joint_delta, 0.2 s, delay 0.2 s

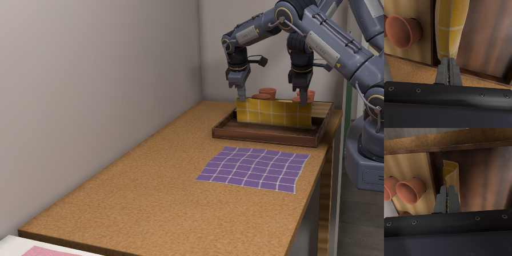R joints -2 29 32 122 -50 70 69, 334 -146 110, -1 -32 -95, 1 95 -32, 2. L joints -31 63 0 58 -1 59 30, 548 -150 110, -1 -33 -95, 2 95 -33, 2. Torso joints 481. Base. Camera 83 1415 550, 37 -87 -32, -93 -38 -5

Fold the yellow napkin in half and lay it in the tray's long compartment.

R408633468461454505621503 L576476519603512409428498 B500500500
